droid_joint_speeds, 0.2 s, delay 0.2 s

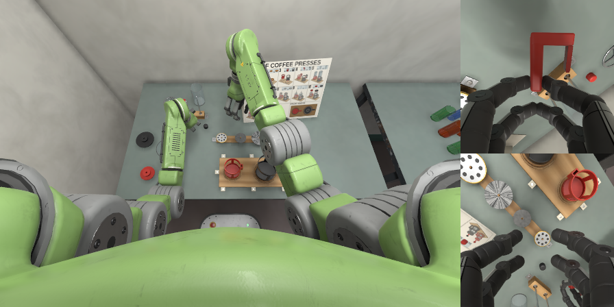R joints -18 17 65 21 124 147 1, 542 -34 255, -16 0 -99, -74 66 12, 33, tips 18 -25 146, 18 25 146, -18 25 147, -18 -25 147. L joints -1 8 5 92 151 95 16, 593 190 111, 43 0 -90, 66 69 32, 7, tips 19 10 146, 18 -13 146, -18 -5 145, -18 4 145. Torso joints 830. Base. Head 0 66. Camera 94 1 853, 40 0 -91, 0 -100 0

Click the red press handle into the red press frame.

[-0.11, 0.63, -0.44, -0.23, -0.01, 0.10, -1.15, 0.73, 0.000, 0.000, 0.000, 0.000, 0.000, 0.000, 0.000, 0.000, 0.000, 0.000, 0.000, 0.000, -0.30, -0.28, 0.05, 0.30, -0.06, -0.46, -0.90, 1.00, 0.000, 0.000, 0.000, 0.000, 0.000, 0.000, 0.000, 0.000, 0.000, 0.000, 0.000, 0.000, -0.030, 0.000, 0.000, 0.00, 0.00, 0.00]
